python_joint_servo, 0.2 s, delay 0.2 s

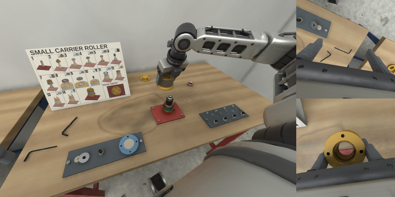R joints 105 70 -98 120 81 -82 55, 440 -298 144, 34 -4 -94, -9 -100 1, 75. L joints 126 72 -107 132 110 -96 59, 306 264 183, 0 0 -100, 0 100 0, 110. Torso joints 362. Base. Camera 114 -37 418, 64 -32 -70, -45 -89 0
right.servo_j([1.836, 1.222, -1.713, 2.088, 1.415, -1.425, 0.966])
right.gripper.move(0.075)
left.servo_j([2.198, 1.262, -1.867, 2.301, 1.912, -1.674, 1.030])
left.gripper.move(0.110)
torso.move(0.362)
base.move(0.000, 0.000, 0.000)

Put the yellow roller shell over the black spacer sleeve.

right.servo_j([1.885, 1.225, -1.690, 2.211, 1.456, -1.478, 1.034])
right.gripper.move(0.065)
left.servo_j([2.198, 1.266, -1.867, 2.305, 1.910, -1.674, 1.030])
